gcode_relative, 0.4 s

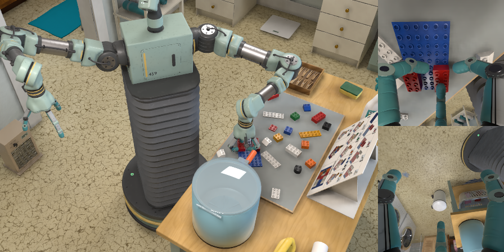R 322 -478 339, 0 0 -100, 0 100 0, 142, tips 0 -82 147, 71 41 147, -71 41 147. L 411 264 50, 0 0 -100, 25 -97 0, 44, tips 0 30 132, 26 -15 132, -25 -15 132. Base. Camera 1474 -262 1426, -66 18 -73, 28 96 -1

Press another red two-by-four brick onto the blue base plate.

T1 G91 G1 X-1.6 Y0.1 Z0.5
T2 G91 G1 X-3.3 Y0.4 Z-28.6 A0.0 B0.0 C0.0 S44.5
T2 M100 (middle) -1.0 -1.0 0.9
